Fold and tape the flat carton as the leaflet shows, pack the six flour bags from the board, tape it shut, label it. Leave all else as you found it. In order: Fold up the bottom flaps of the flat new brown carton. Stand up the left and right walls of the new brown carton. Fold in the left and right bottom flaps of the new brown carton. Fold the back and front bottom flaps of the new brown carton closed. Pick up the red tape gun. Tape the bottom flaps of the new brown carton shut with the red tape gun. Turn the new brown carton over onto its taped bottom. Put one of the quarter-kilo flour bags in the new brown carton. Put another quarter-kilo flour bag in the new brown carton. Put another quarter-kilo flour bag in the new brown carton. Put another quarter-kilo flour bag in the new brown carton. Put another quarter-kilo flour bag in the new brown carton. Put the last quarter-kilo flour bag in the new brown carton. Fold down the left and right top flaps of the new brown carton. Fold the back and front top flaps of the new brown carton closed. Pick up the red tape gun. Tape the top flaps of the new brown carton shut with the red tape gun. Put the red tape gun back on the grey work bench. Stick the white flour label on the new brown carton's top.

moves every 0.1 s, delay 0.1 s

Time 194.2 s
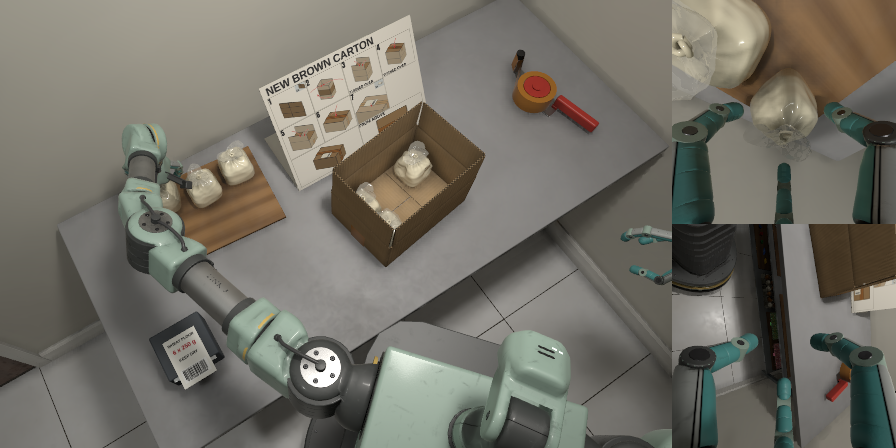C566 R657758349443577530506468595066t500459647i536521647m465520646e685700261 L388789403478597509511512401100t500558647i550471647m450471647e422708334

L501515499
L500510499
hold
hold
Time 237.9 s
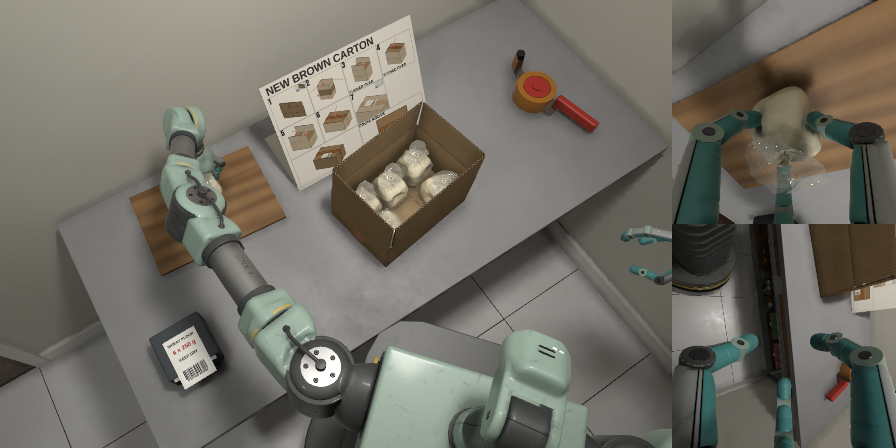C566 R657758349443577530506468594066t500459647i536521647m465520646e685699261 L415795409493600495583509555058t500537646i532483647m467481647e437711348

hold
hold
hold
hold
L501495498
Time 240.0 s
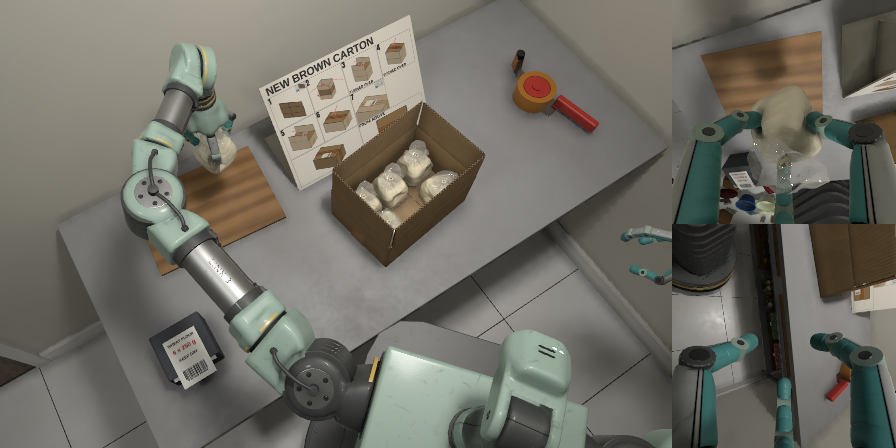C566 R657758349443577530506468595066t500459647i536521647m465520646e685699261 L435745407495600495564507577057t500537646i531483646m468481647e428685339

L564454491500473499500t500491498i487507496
L565458491500473499500
L566464491500473499500
L569473491500473500500
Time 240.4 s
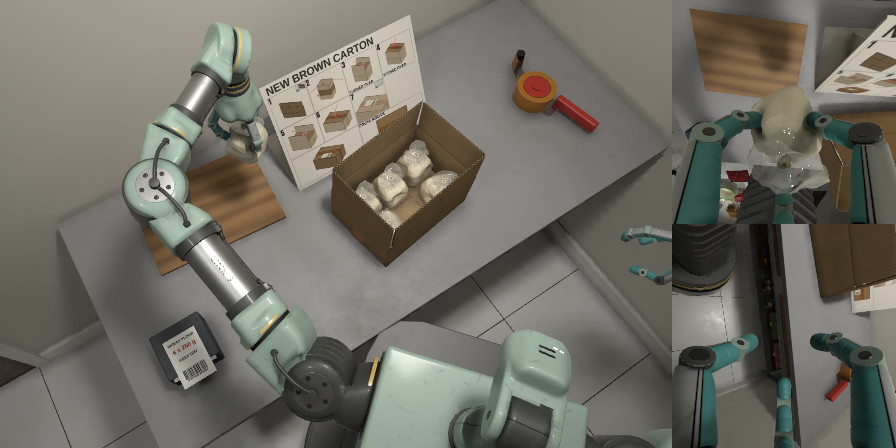C566 R657758349443577530506468595066t500459647i536521647m465520646e685699261 L454732405497600495540506592056t500536646i531483646m468481647e431678341

L571481490500473500500
L573489490500473499500
L575494490500473499500
L576496490500473499500m513507496
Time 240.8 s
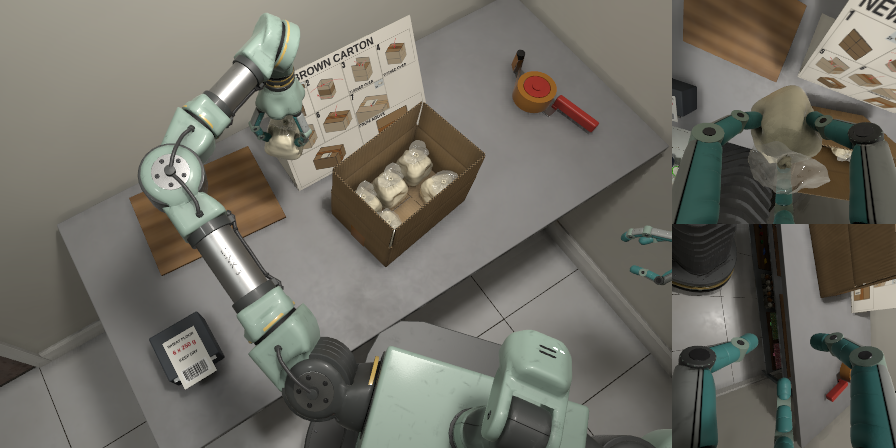C566 R657759349443577530506468595066t500459647i536521647m465520646e685699261 L476727402499600494512506599056t500536646i531483646m468482647e438675345

L576497490499473499500
L576498490499473499500
L576498490499473499500
L576499490499473499500
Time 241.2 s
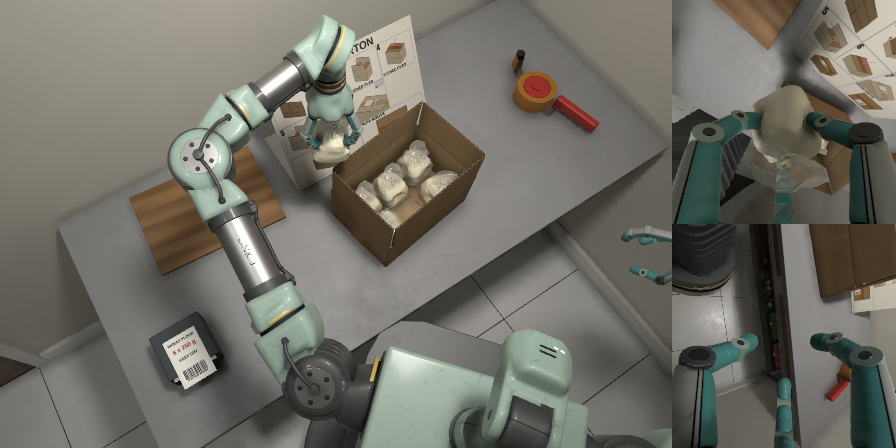C566 R657759349443577530506468595066t500459647i536521647m465520646e685699261 L500726399501600494484506598054t500536646i530482646m471483646e448675352

L576498490499473499500t500490498
L576498490499473499500m509506497
L575498490499473499500
L570498490499475499500i487508496
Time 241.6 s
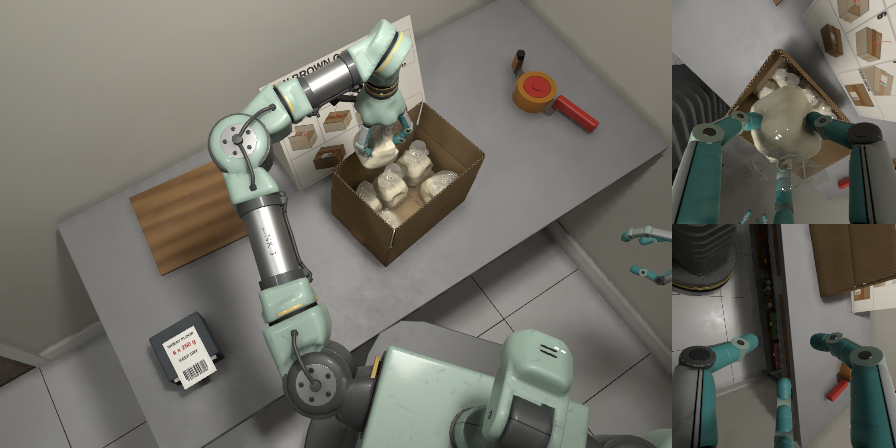C566 R657759349443577530506468595066t500459647i536521647m465520646e685699261 L523726397503600493457507590052t500536647i530482646m473484646e462676359

L561498491499478499500
L547498493499483499500t500490497
L533498495500488499500
L519498496500493499500
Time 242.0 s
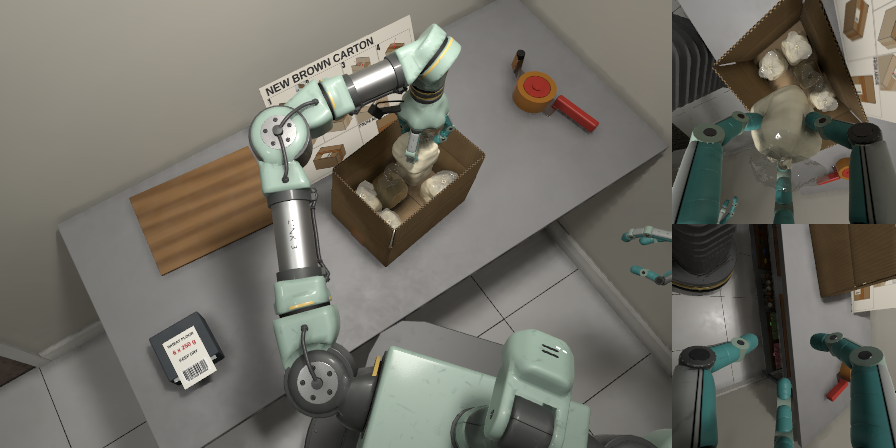C566 R657759349443577530507468594066t500459647i536521647m465520646e685699261 L542726394505600493438509578052t500536647i529482646m473484646e477677363

hold
hold
hold
L499498499
hold
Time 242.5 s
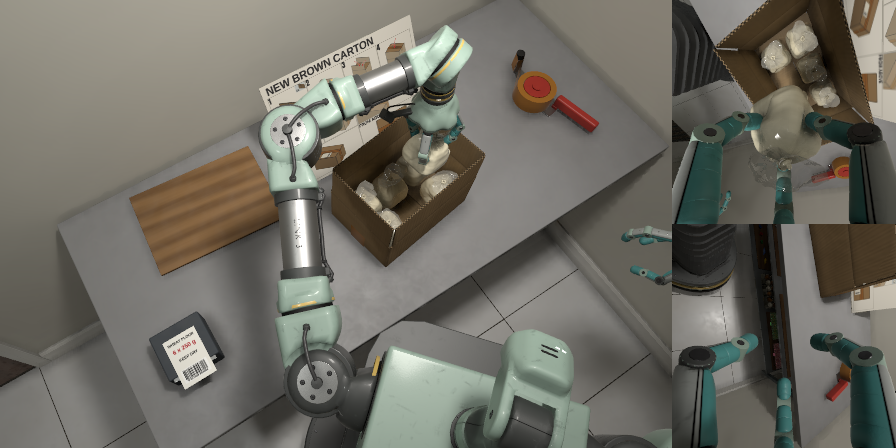C566 R657759349443577530507468594066t500459647i536521647m465520646e685699261 L546726394506600493434509575051t500535646i529482646m473484646e481677364

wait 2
L497499499
L496499499
hold
L497499499
hold
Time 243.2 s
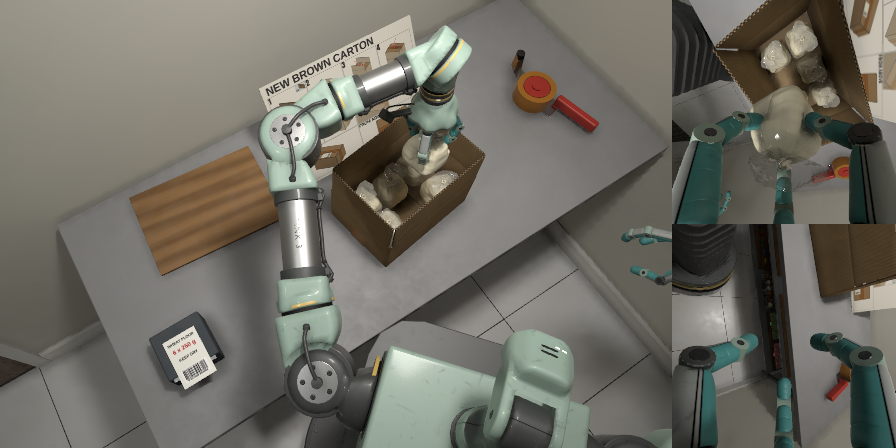C566 R657759349443577530507468594066t500459647i536521647m465520646e685699261 L546726394506600493435509575051t500535646i529483646m473484646e480677364

hold
hold
L498504499
L498512499
L499527498
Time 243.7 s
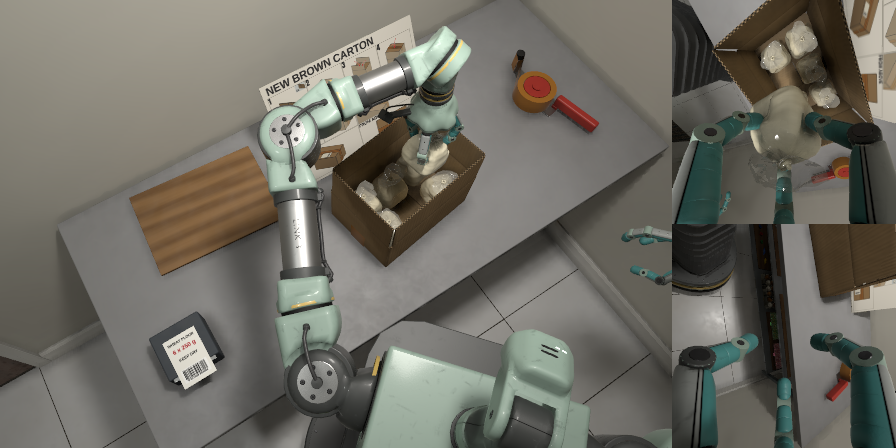C566 R657759349443577530507468594066t500459647i536521647m465520646e685699261 L545727394506600493434509575051t500535646i529483646m472484646e480678364

L499540498
L500554497
L500563497
L501567496
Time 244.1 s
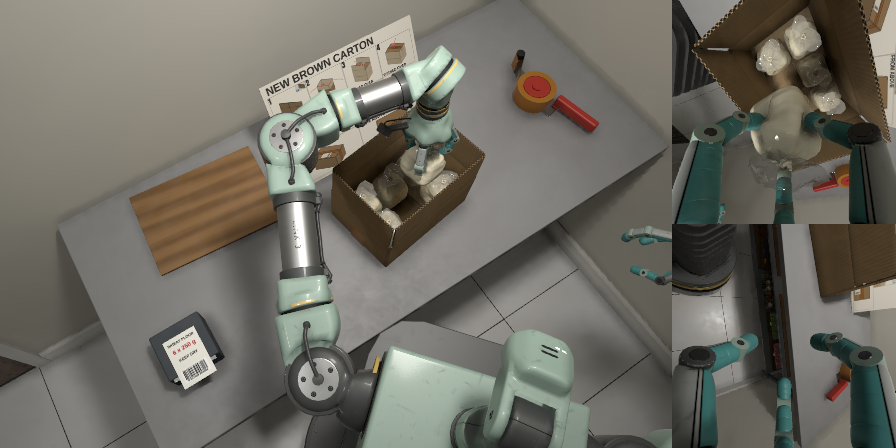C566 R657759349443577530507468594066t500459647i536521647m465520646e685699261 L546740394506600493434509575051t500535646i529483646m472484646e479684365

L501566495
L502562494
L502558494
L502554495
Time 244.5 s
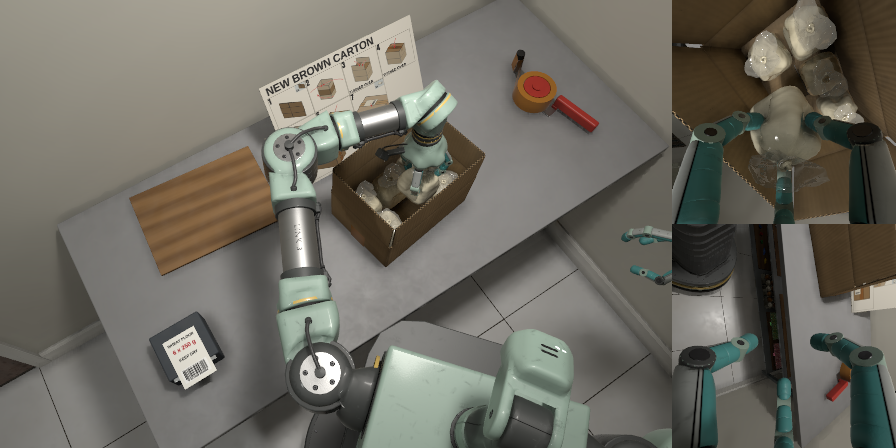C566 R657759349443577530507468594066t500459647i536521647m465520646e685699261 L546761393506600493434509575051t500535646i529483646m472484646e479697366

L502551495
L501547496
L501544496
L500540497
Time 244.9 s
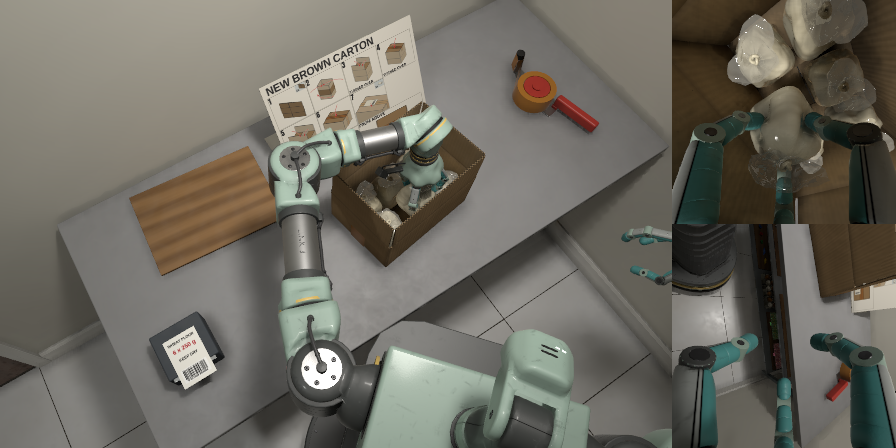C566 R657759349443577530507468594066t500459647i536521647m465520646e685699261 L547777391506600493435509575051t500535646i529484646m472484646e480708366

L500537498
L499532498
L499526498
L499519499
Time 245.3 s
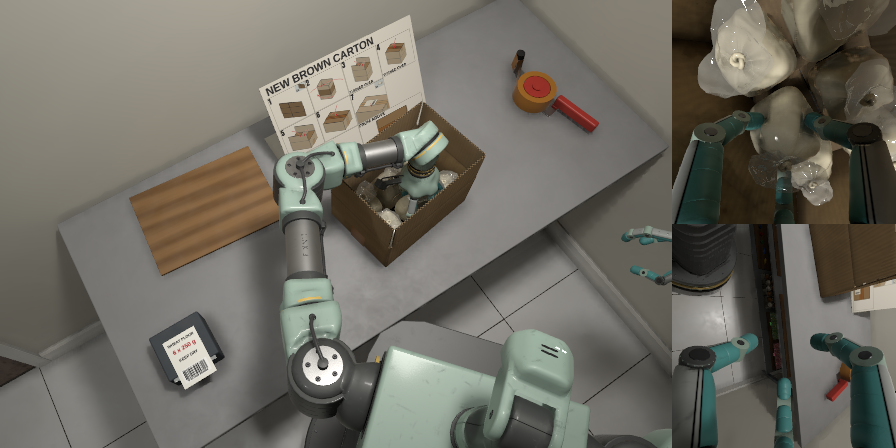C566 R657759349443577530507468594066t500459647i536521647m465520646e685699261 L548789391506600493435509575051t500535646i529484646m472484646e481716365

L499513499
hold
Lm510505497
hold
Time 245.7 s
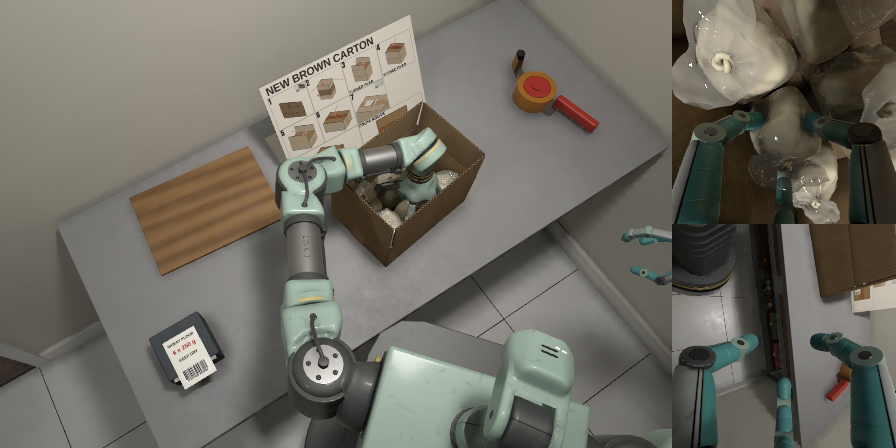C566 R657759349443577530507468594066t500459647i536521647m465520646e685699261 L548793391506600493435509575050t500535646i529484646m472484646e482719365

hold
L499499499m509505497
Lt500495499i492503498m505503499
Lt500503500i501498500m497498500
Lt500508500i507495500m491495500
Lt500508500i507495500m492496500
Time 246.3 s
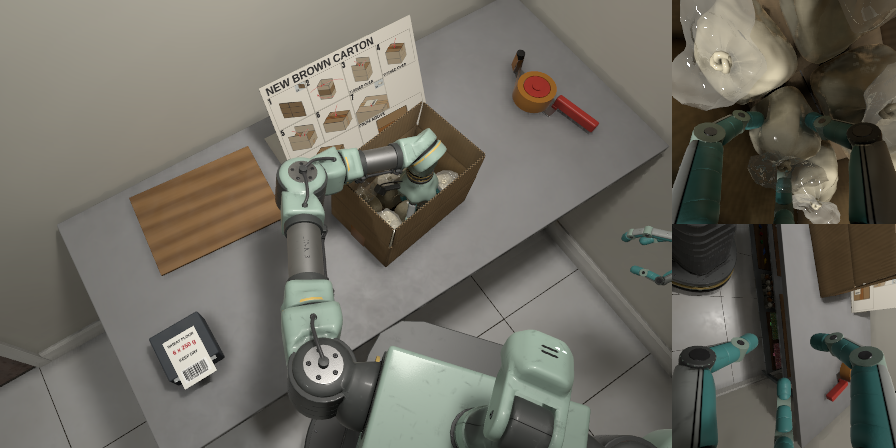C566 R657759349443577530507468594066t500459647i536521647m465520646e685699261 L548794391506600493435509575055t500536646i531483647m470483646e482719365

Lt500506500i505495500m495497500
Lt500504500
hold
hold
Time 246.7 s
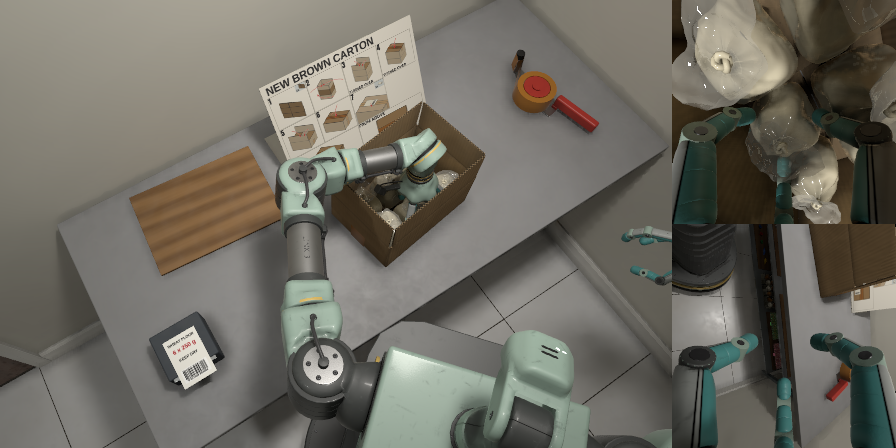C566 R657759349443577530507468594066t500459647i536521647m465520646e685699261 L548794391506600493435509575072t500544646i539478647m462478647e482719365

L498496499i499499499
L498492499
L498484500t500500501
L498476500t500499500i499501500m500501500
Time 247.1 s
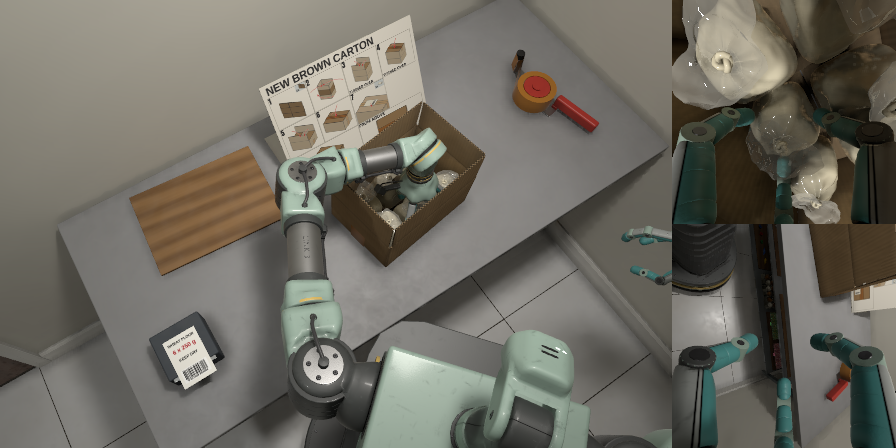C566 R657759349443577530507468594066t500459647i536521647m465520646e685699261 L548793391506600493435509575073t500545646i538477646m461478647e482719365

L498467500t500499500
L498459500t500499500m501501500
L497450501t500499500
L497443502
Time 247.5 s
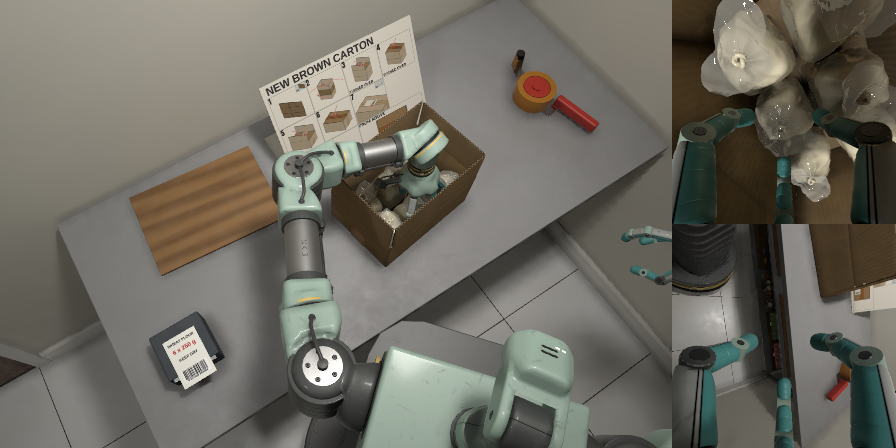C566 R657759349443577530507468594066t500459647i536521647m465520646e685699261 L548785391506600493434509575072t500544647i538478646m462478647e481714366

L496437502
Rt500496500i504502500m496503500 L495432503t500504500i504498500m497498500
Rt500495500m495503500 L495428503
R498499500501499499500t500496500m496502500 L494427503t500504500m497498500
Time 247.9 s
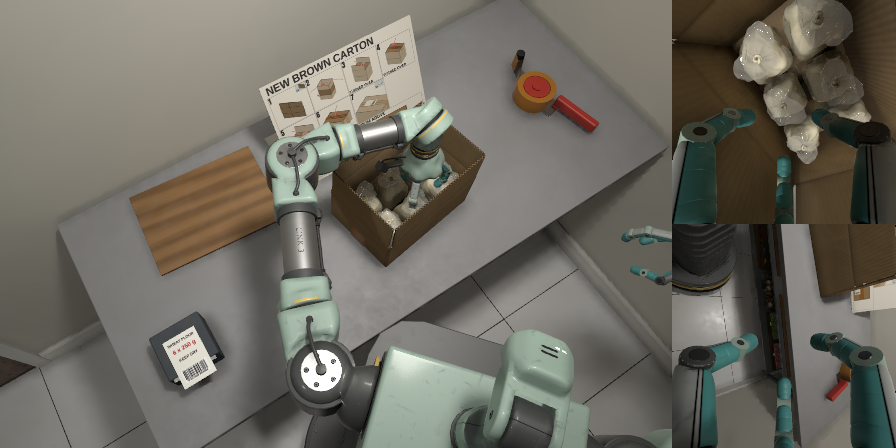C566 R657759349443577530507468594068t500458647i536521647m464521646e685699261 L547767392506600494434509575072t500544647i538478646m462478647e479703366

R496499501503495498500t500490500i509505500m491505500 L493432503500501499500t500510500i509495500m491495500
R494499503506491497500t500486500i513507500m487507500 L491441504499502497500t500513500i511494500m489493500
R491500506510485495500t500488500 L489456505499504494500
R488500509515479493500 L486469507498506492500i505497500
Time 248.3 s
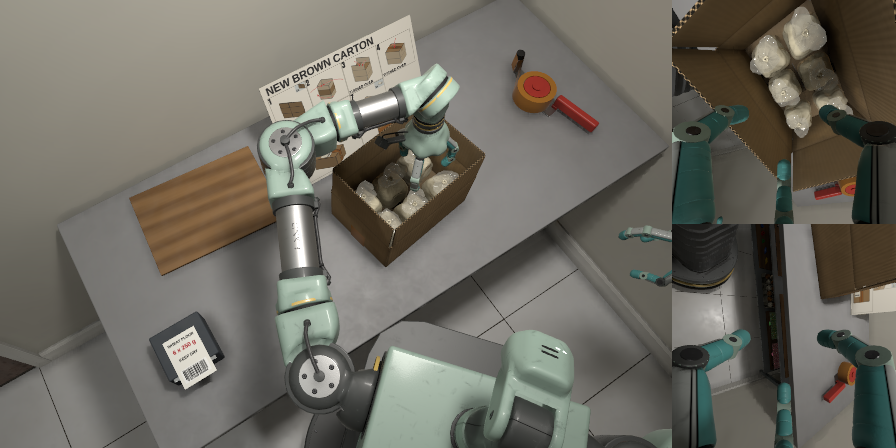C566 R657759349443577530503466594090t500447647i546526647m455526647e685699262 L545746394507600493435509576092t500555647i547473646m453473647e478690366

R485501511518474492500 L483481507498507490500
R484502512520471491500 L482487508499508489500
R484502513522469490500 L481491509499509488500
R483502513523469490500 L481494509499509487500
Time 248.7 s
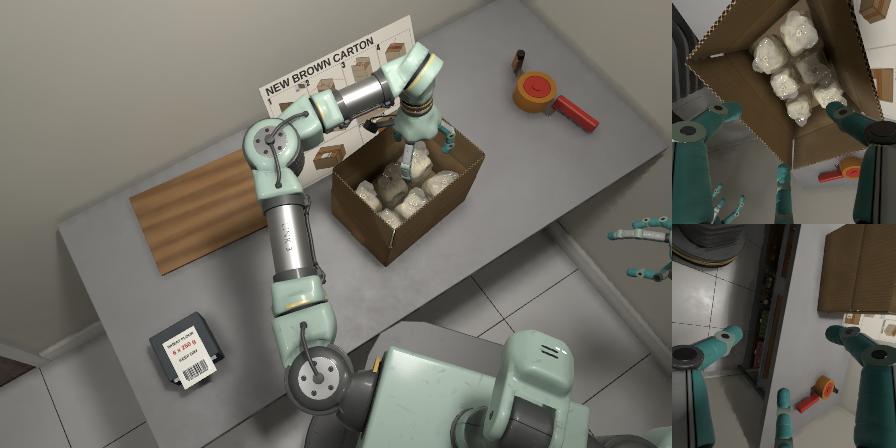C566 R653759352442576528477451584103t500441647i552529647m448529646e684701266 L541738396516598491441517579103t500560647i551470646m449470647e472687364

R484502513523468490500 L482494509499509487500
R483501514523468490500 L481494508500509487500
R483501514523468490500 L481494509500509487500
R483502513523468491500 L481494509500508487500
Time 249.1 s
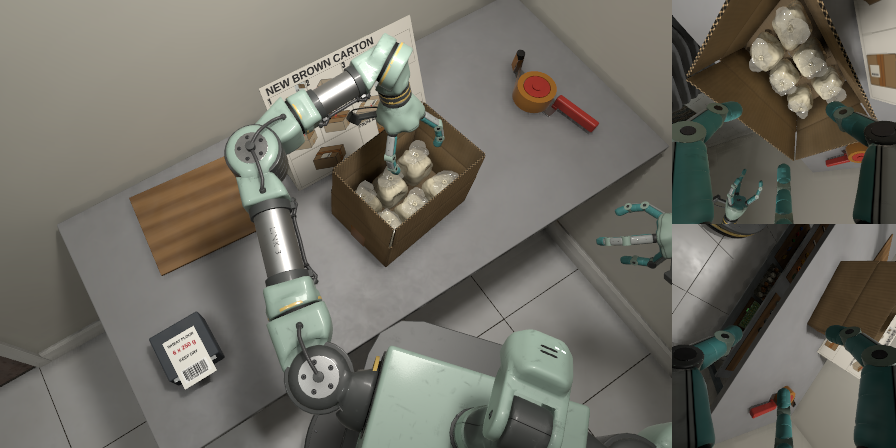C566 R649760357441576527447438558103t500440647i552530647m448529646e683702271 L536736399528595487452525584103t500560647i551470646m449470647e465690363

R484502513523469491500 L481495509500508487500
R484502513524469491500 L482495508501508487500
R484502513524469491500 L482495508501508487500
R483502513524468491500 L482494508502508487500
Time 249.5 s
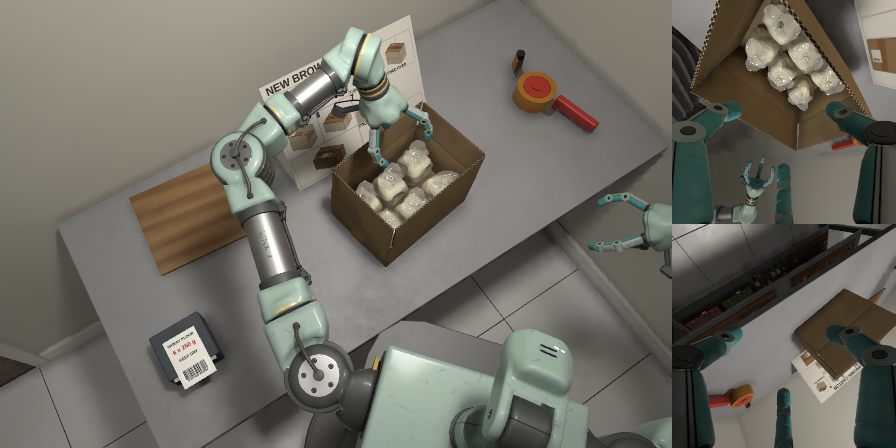C566 R644761361439575525427435520103t500440647i552530647m448529646e681704276 L531735402539591484464531588103t500560647i551470646m449470647e459693361

R484502513524468491500 L482494509502508486500
R483502513524468492500 L482494509502508486500
R484502513524469492500 L482495508502507486500
R484502513524469492500 L482494508502507487500
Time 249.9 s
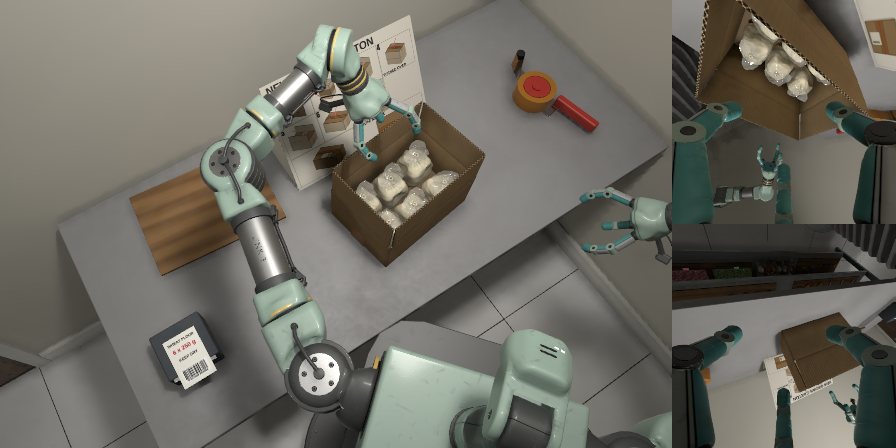C566 R639762365438575523421442478103t500440647i552530647m448529646e678706281 L526733405550585482476534591103t500560647i551470646m449470647e455695359

R485502512523472493500 L483495507502506488500
R486501511520475494500 L485495506502506489500
R490501508516480495500 L488496504502504491500
R492500505511485496500 L492496503502503494500
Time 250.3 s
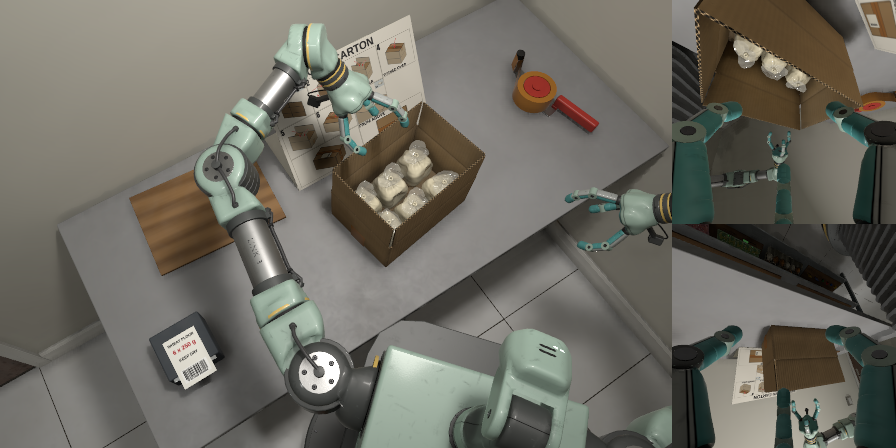C566 R634763370437574522430458442103t500440647i552530647m448529646e676708286 L521732408560577480487534593103t500560647i551470646m449470647e452697358

R496499502507491498500
R498499500
L500499498500501499500
L500499498
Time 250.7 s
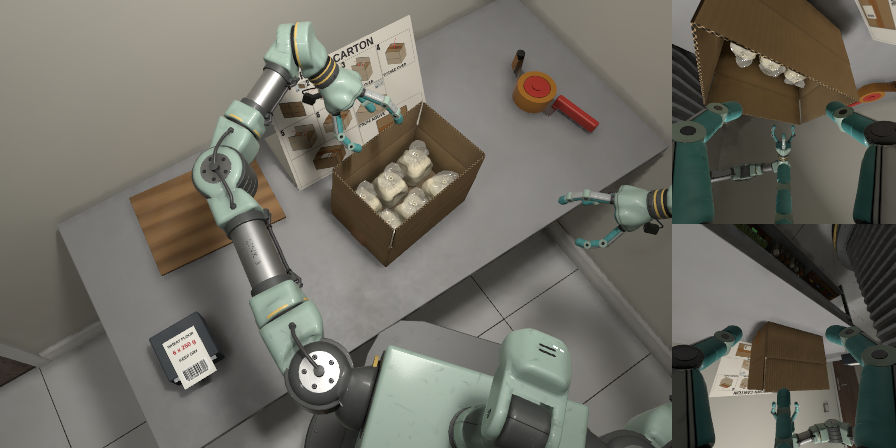C566 R632764371437574521437466430103t500440647i552530647m448529646e674709288 L519731409563575479492533594103t500560647i551470646m449470647e452698358

hold
L500499498500500500500
hold
hold
hold
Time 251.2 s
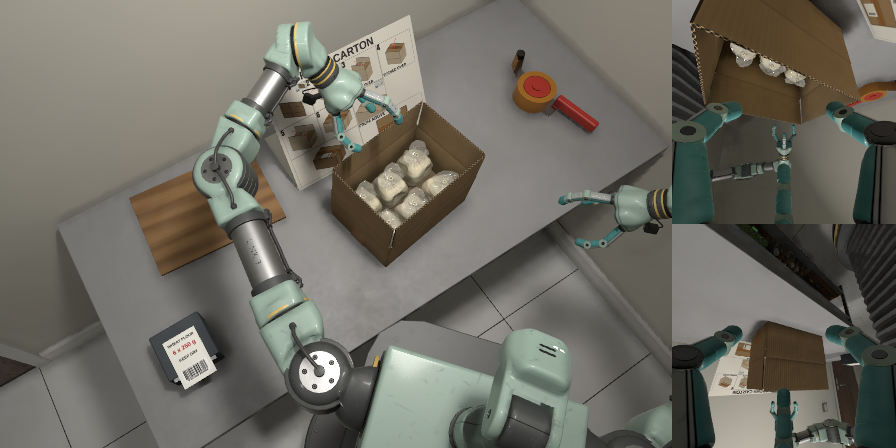C566 R632764371436574521438466429103t500440647i552530647m448529646e674709289 L519731409564574479492534594103t500560647i551470646m449470647e452698358

R500499499
hold
hold
R500499498
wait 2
B501498503
B505490513
B510480528
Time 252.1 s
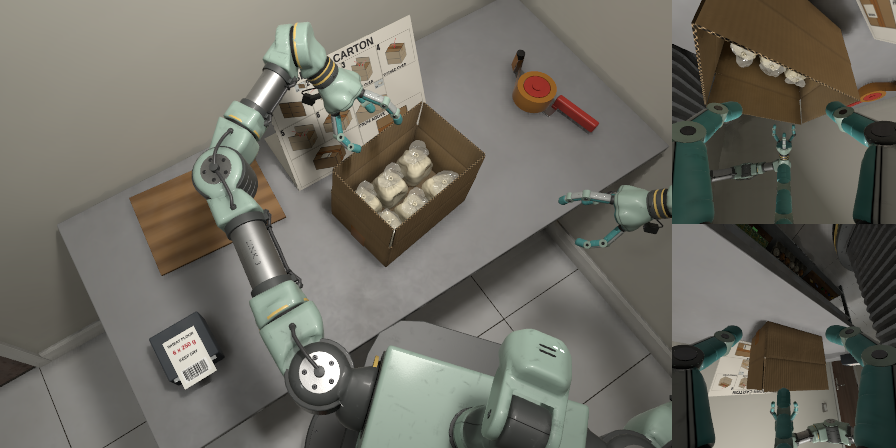C566 R632764372436574521438467429103t500440647i552530647m448529646e675709289 L519731409564574479492534594103t500560647i551470646m449470647e452698358

B515469544
B520461556
B525454565
B528449572
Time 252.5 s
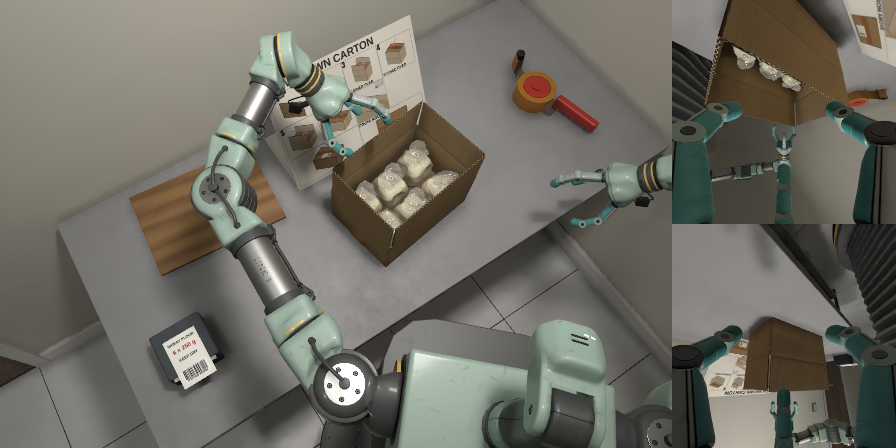C566 R630764386434574512448467421103t500440647i552530647m448529646e682709306 L513731407566574488479534592103t500560647i551470646m449470647e453698349

B529447576
B528448576
B527450572
B524455565
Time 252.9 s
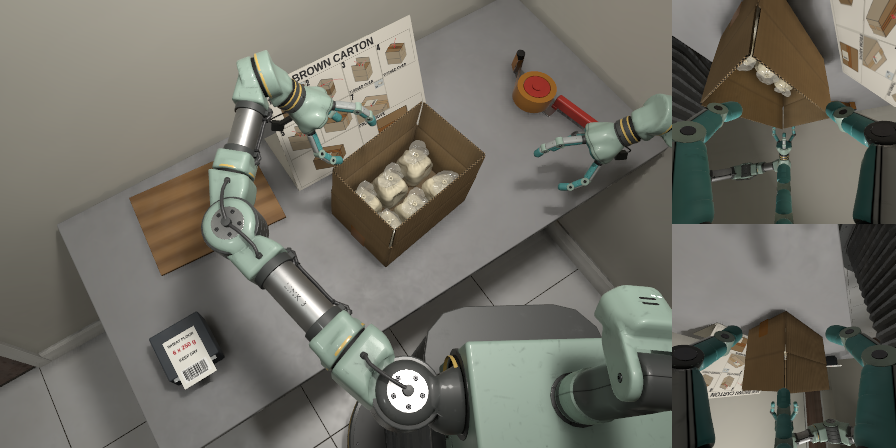C566 R623764408433574497466466412103t500440647i552530647m448529646e690709340 L504731404567574502460534585103t500560647i551470646m449470647e458698334

B520461555
B515470542
B510480528
B505491514
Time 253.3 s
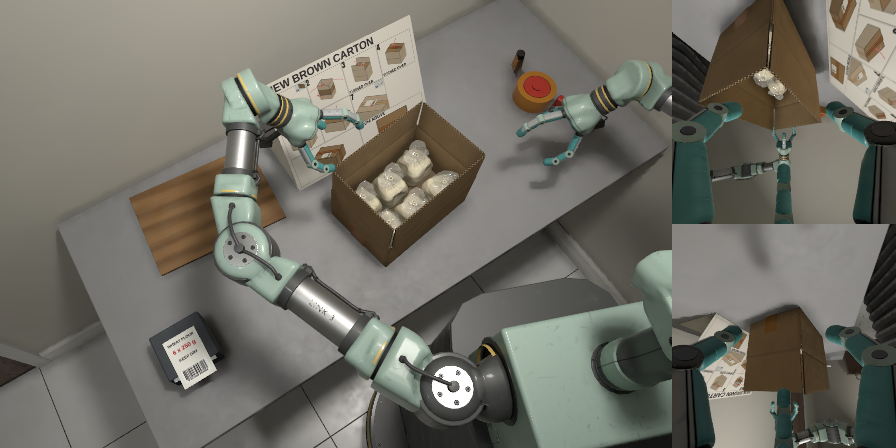C566 R616764421434574487479466408103t500440647i552530647m448529646e692709367 L499731400566574512448534578103t500560647i551470646m449470647e463698323

B502493510
B501487518
B501475533
B502465547
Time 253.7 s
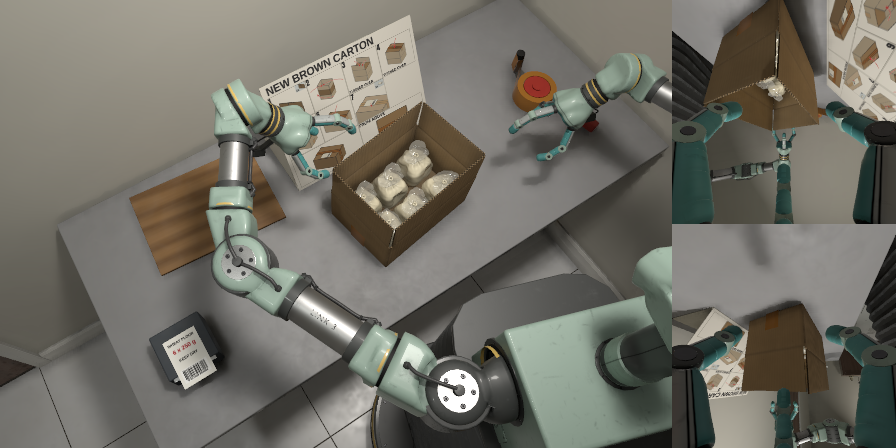C566 R611763423435575485484467407103t500440647i552530647m448529646e692709374 L495731396566574515444534576103t500560647i551470646m449470647e465698319

R507501502 B504456559
B505449568
B506445574
B506444576
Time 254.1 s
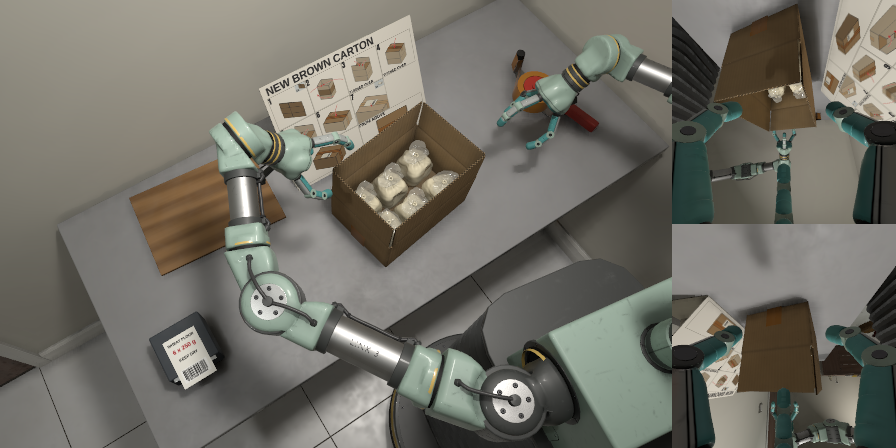C566 R604764431438574473500466406103t500440647i552530647m448529646e691709393 L495731384562574526432533565103t500560647i551470646m449470647e476698303

B507445575
B506448572
B505453565
B504460554
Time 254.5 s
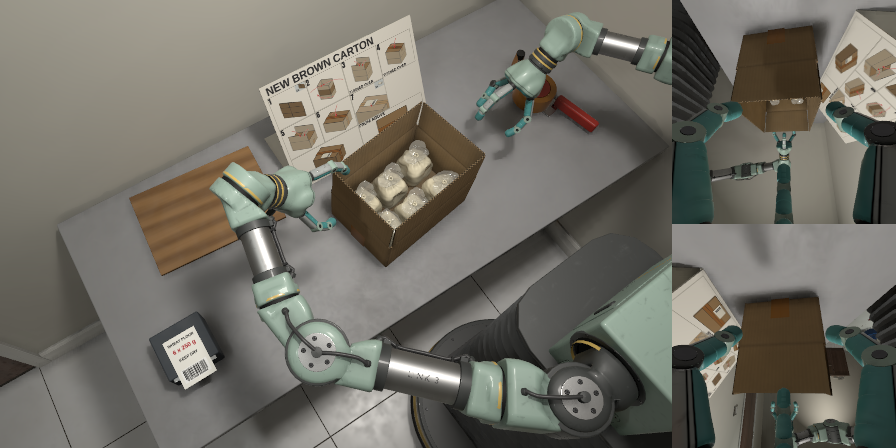C566 R591764437445574461520466408103t500440647i552530647m448529646e683709419 L494731368555574539420534549103t500560647i551470646m449470647e493698285

B503469542
B501479528
B500490513
hold
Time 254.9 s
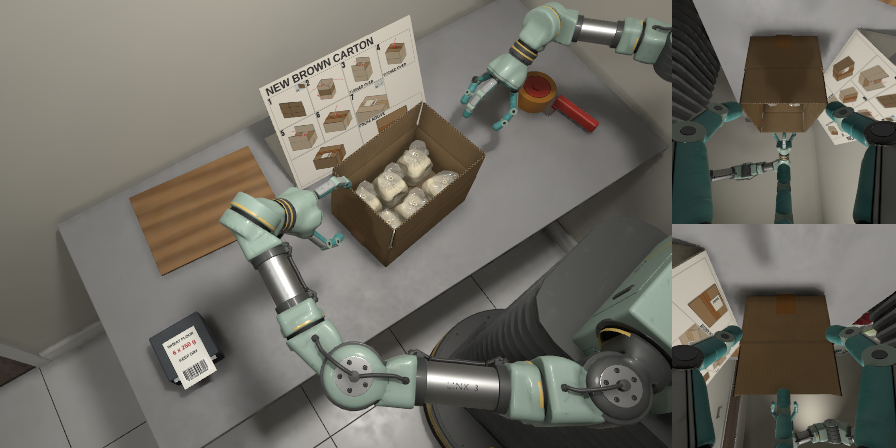C566 R584764440450574455530466411103t500440647i552530647m448529646e676709433 L495731360550574544415533540103t500560647i551470646m449470647e505698276

hold
hold
hold
hold
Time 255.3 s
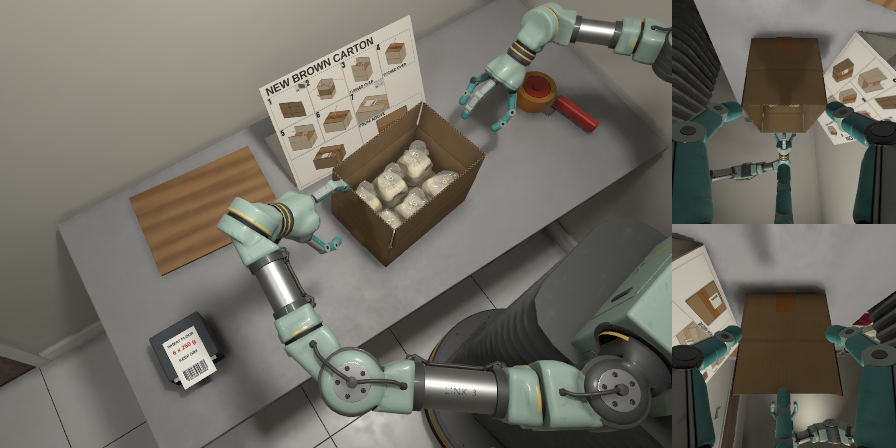C566 R583764439450574455530467411103t500440647i552530647m448529646e676709434 L494731359550574545415534540103t500560647i551470646m449470647e505698275

hold
hold
hold
hold
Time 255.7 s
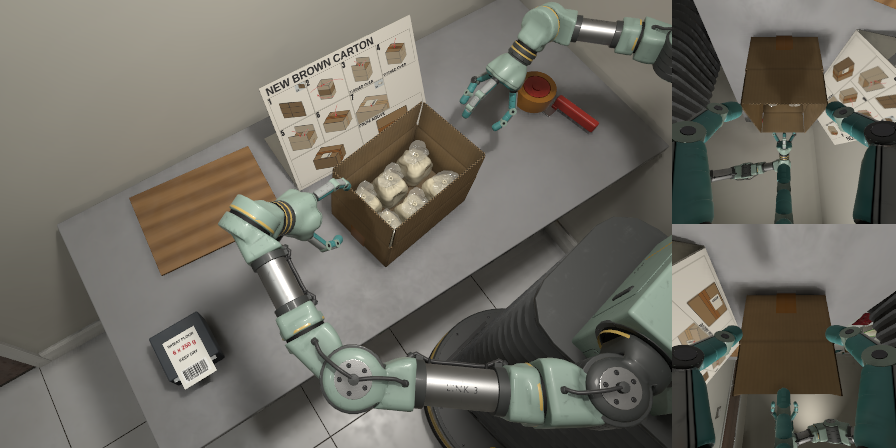C566 R584764439450574455530466411103t500440647i552530647m448529646e677709434 L495731360550574544415534540103t500560647i551470646m449470647e505698276

L501505499
L501512499
L502525499
R500499498 L501537498
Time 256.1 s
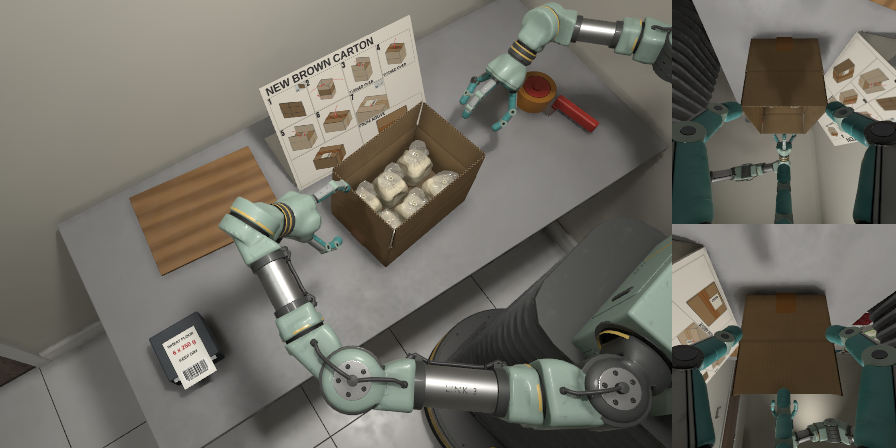C566 R584764439450574455530466411103t500440647i552530647m448529646e677709434 L495733360550574544415534540103t500560647i551470646m449470647e505699275

L501550498
R499498497 L501559498
L501561498
R500498497 L501556498
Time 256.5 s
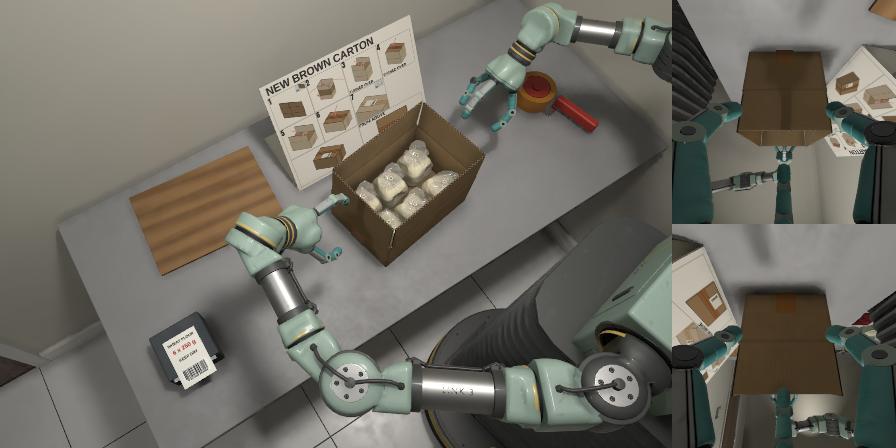C566 R584764439450574455530466411103t500440647i552530647m448529646e676709434 L495749359550574544415534540103t500560647i551470646m449470647e505706275

L501544498
L501531498
R501498499 L501517499
L501508499
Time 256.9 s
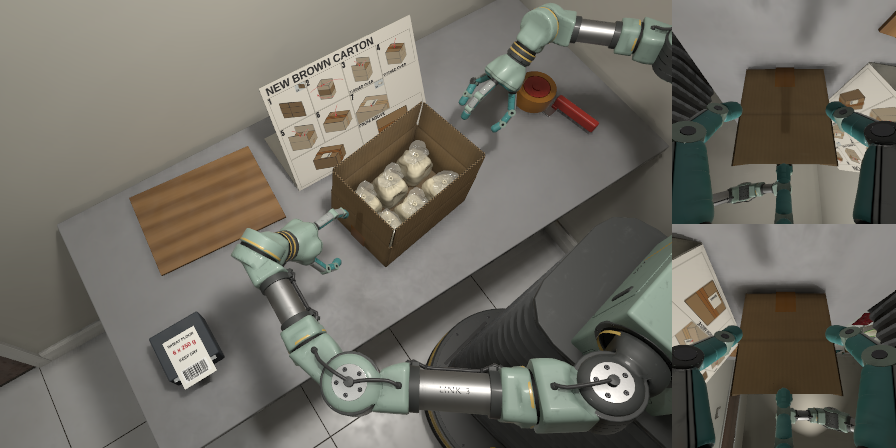C566 R583764438450574455530466411103t500440647i552530647m448529646e676709434 L495763359550574544415534540103t500560647i551470646m449470647e506713275

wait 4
R501499499
L502498499
L503498500
hold
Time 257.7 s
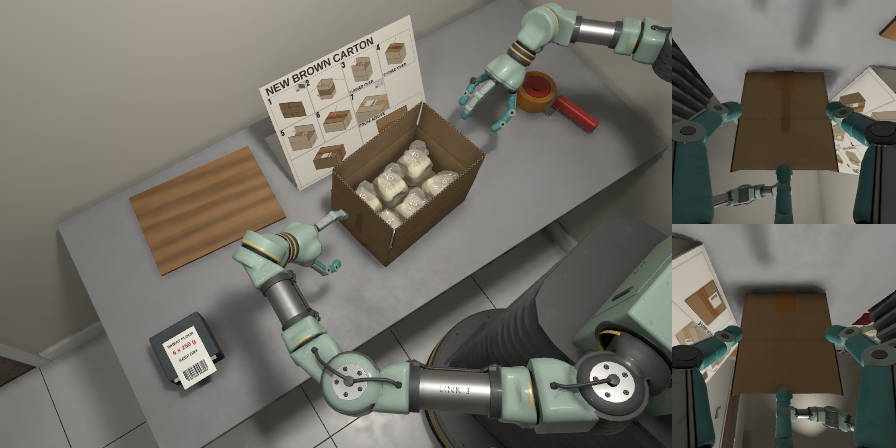C566 R583764438450574455530466411103t500440647i552530647m448529646e676709434 L494764359550574544415534540103t500560647i551470646m449470647e507714275

hold
hold
hold
R500503497499500501500 L504503503501500499500
R498509494499501502500 L507509507502500498500
